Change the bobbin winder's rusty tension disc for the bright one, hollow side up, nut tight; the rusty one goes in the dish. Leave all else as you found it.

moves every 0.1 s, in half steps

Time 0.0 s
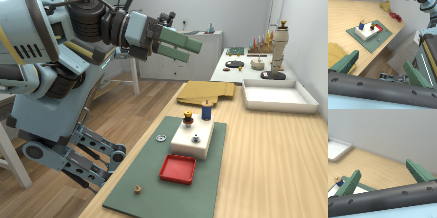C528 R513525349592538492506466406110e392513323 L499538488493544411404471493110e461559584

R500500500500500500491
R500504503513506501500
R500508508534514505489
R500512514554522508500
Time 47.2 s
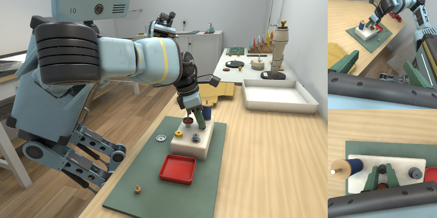C528 R527592385532595497491500400020e458518333 L499538488493544411404472493110e461559584

hold
hold
hold
R500492500
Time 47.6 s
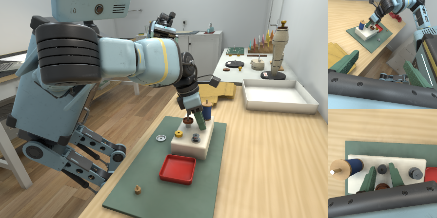C528 R527592385532595497491500400032e458518333 L499538488493544411404471493110e461559584

R500482500
R493472501500500500517
R479466504
R469462509
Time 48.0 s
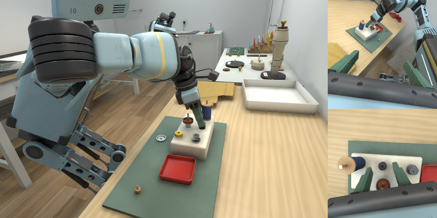C528 R525587386532595497491500400049e455517333 L499538488493544411404471493110e461559584

R462460510
R462464510
R472474509
R483486506
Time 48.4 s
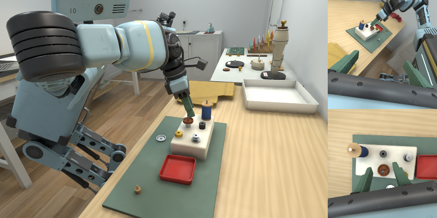C528 R517579388532595497491500400049e451514331 L499538488493544411404471493110e461559584

R493494501
hold
hold
R500518500
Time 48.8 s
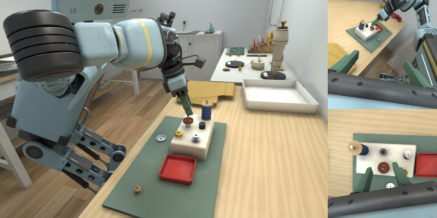C528 R516578388532595497491500400049e450514331 L499538488493544411404471493110e461559584

R500536500e508518497
R500540500
R501532501
R501520501
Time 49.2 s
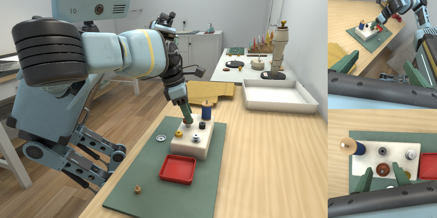C528 R516586388532595497491500400049e452517331 L499538488493544411404471493110e461559584

R500512500
R499506499
hold
hold
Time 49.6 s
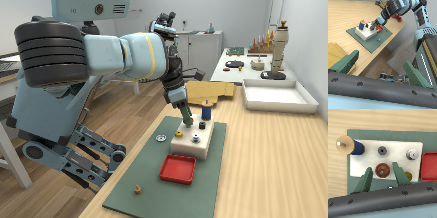C528 R516587388532595497491500400049e452518330 L499538488493544411404471493110e461559584

R501500501500500500460
R501500501500500500460
R500500500500500500460
R500500500500500500490
